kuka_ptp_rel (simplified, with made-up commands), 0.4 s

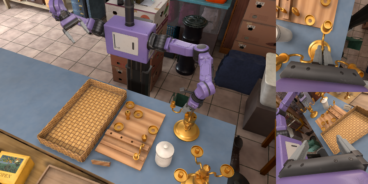R joints 142 68 79 110 120 88 -34, 399 -152 434, 17 74 -66, 88 -41 -24, 94. L joints 136 76 45 70 79 120 -138, 474 535 183, 1 -35 -94, -100 0 -1, 9. Torso joints 831. Base. Camera 1272 596 1101, -64 -28 -72, -40 92 1

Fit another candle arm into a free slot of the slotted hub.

L: PTP_REL {A1 -0.11, A2 -0.13, A3 -0.01, A4 -0.11, A5 0.08, A6 -0.11, A7 0.02}
L: GRIP(20.5)
